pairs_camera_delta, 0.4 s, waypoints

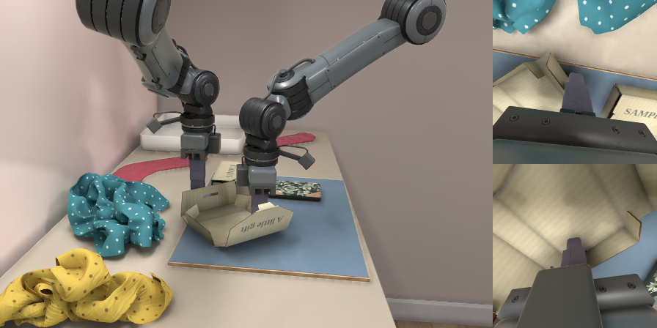R 24 112 916, -3 95 32, -8 -32 94, 0. L -102 46 967, -3 95 32, 10 -31 94, 0. Base. Camera 422, 3 -95 -32

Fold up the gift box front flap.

R: position x=+1 y=+8 z=+3 | L: position x=+0 y=+27 z=+6 rotation rx=-0.1 ry=+0.1 rz=-0.1 grip=+1 | base forward=+0 left=+0 turn_left=+0.0
